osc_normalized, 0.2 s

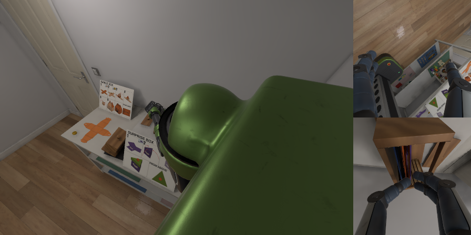R 504 -756 1011, 35 -43 -83, 89 43 15, 4, tips 0 -11 144, 12 10 146, -12 10 146. L 370 591 1026, 38 -33 -86, 70 -51 50, 126, tips 0 75 145, 12 -74 147, -12 -74 147. Base. Head -67 46. Camera 66 -74 1816, 28 -64 -72, -92 -40 0

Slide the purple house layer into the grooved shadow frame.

[-0.137, -0.009, 0.081, 0.009, 0.022, 0.193, 0.85, 0.000, -0.013, 0.003, 0.000, 0.010, -0.001, 0.000, 0.010, -0.001, 0.000, 0.000, 0.000, 0.000, 0.000, 0.000, -1.00, 0.000, 0.000, 0.000, 0.000, 0.000, 0.000, 0.000, 0.000, 0.000, 0.000, 0.000, 0.000, 0.000, 0.000]
